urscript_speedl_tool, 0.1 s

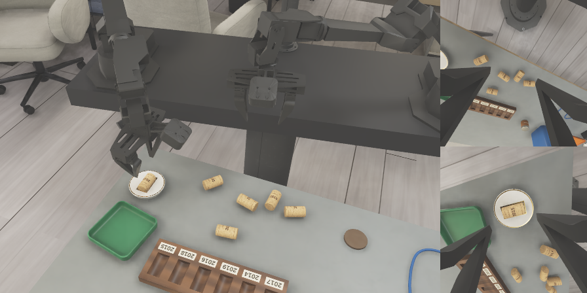R -165 602 577, -1 100 0, 38 0 92, 66. L 94 504 618, 1 100 -5, 98 -2 -17, 66. Camera 685, 0 69 73, 100 -1 0

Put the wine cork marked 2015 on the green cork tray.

speedl(in_tool([-0.015, -0.016, 0.029, 0.07, -0.06, -0.01]), a=5) # right
rq_move(0) # right
speedl(in_tool([0.000, 0.000, 0.000, 0.00, 0.00, 0.00]), a=5) # left
rq_move(0) # left
